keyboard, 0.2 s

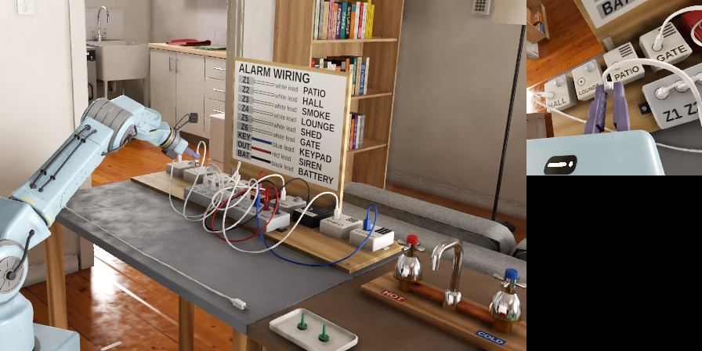R -182 445 1725, 68 56 48, 53 8 -85, 11. Base. Camera 1344, 1 28 96, 100 -4 0

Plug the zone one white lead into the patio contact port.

> d17 f10 w13 k2 q2 l4 x11
